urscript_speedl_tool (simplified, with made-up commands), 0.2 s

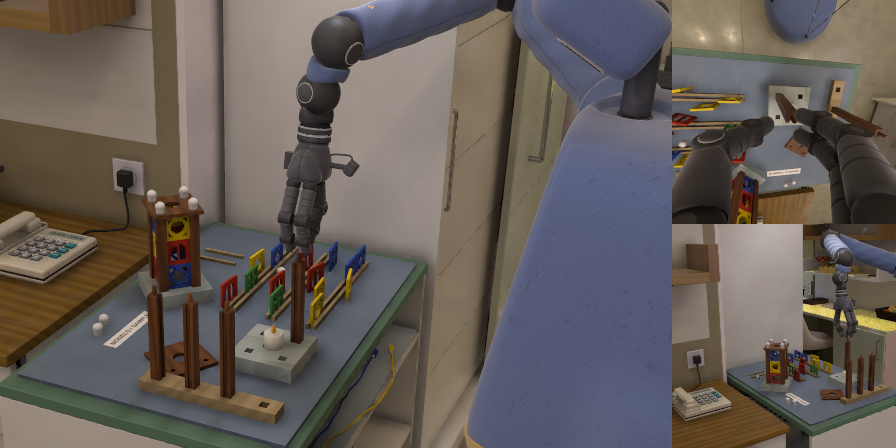R -33 689 1533, -7 98 -16, -35 -18 -92, 26, tips 0 -25 176, 15 23 178, -15 24 178. Base. Camera 930, 1 39 92, 100 -4 0

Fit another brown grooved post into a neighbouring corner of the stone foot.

speedl(in_tool([-0.004, 0.029, -0.055, 0.01, -0.02, -0.09]), a=5)
rq_move(203)
set_thumb([0.000, -0.018, -0.002])
set_index([0.000, 0.012, 0.003])
set_middle([0.000, 0.009, 0.000])
set_base([0.000, 0.000, 0.00])
